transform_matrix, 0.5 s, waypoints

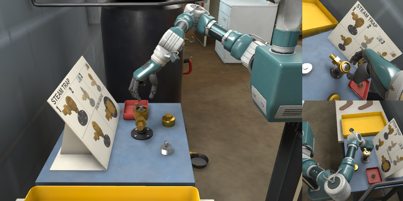R 508 -63 168, -1 1 -100, 97 23 0, 34, tips 15 23 124, 24 71 125, 7 72 125, -10 40 62, -22 40 56. Base. Camera 493 847 619, -1 -89 -46, -100 1 -1
matrix: -0.227 0.974 -0.006 0.508 0.974 0.227 0.006 -0.063 0.007 -0.004 -1.000 0.168; gripper: 0.034; thumb: 0.015 0.023 0.124; index: 0.024 0.071 0.125; middle: 0.007 0.072 0.125; ring: -0.010 0.040 0.062; little: -0.022 0.040 0.056
base: 0.000 0.000 0.000

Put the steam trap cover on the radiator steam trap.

matrix: -0.253 0.967 -0.010 0.430 0.967 0.253 0.004 -0.117 0.007 -0.008 -1.000 0.133; gripper: 0.077; thumb: 0.015 0.002 0.124; index: 0.023 0.093 0.126; middle: 0.007 0.093 0.125; ring: -0.010 0.040 0.065; little: -0.022 0.040 0.059
